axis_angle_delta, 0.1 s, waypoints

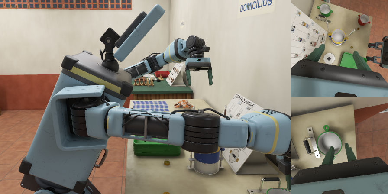R 705 -335 113, 20 1 -98, 5 -100 0, 34. L 518 111 372, 1 -53 -85, -100 -1 0, 90. Base. Camera 189 -928 580, 7 97 -25, 100 -7 0

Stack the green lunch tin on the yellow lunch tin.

right position: 0.3 -0.4 -0.2; rotation: 0.00 -1.00 0.00 0.5
left position: 0.0 0.0 0.1
base: 0.0 0.0 0.0
